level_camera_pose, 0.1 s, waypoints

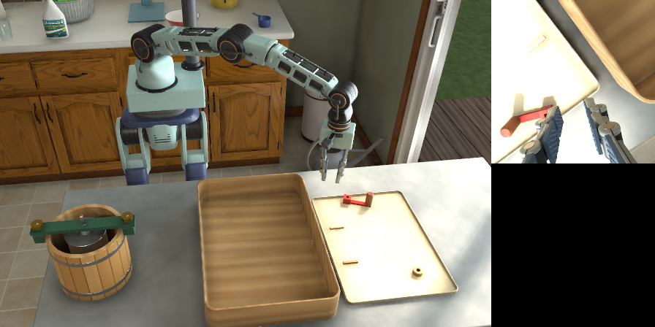R 270 963 1198, 0 100 0, -96 0 26, 31. Base. Camera 1092, 0 61 79, 100 0 0
R567741549500600500404500526031 B500500500

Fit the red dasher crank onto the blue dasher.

R567741549499600500404499527031 B500529500
